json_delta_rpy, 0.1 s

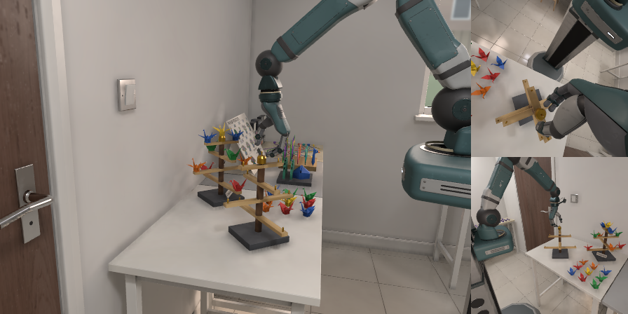R 533 53 291, 52 -5 -85, -85 4 -53, 32, tips 15 23 124, 23 70 125, 7 70 125. Base. Camera 108 1005 506, 47 -85 -23, -87 -49 3

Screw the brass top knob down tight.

{"arm": {"position": {"x": 0.5, "y": -0.2, "z": -0.8}}}
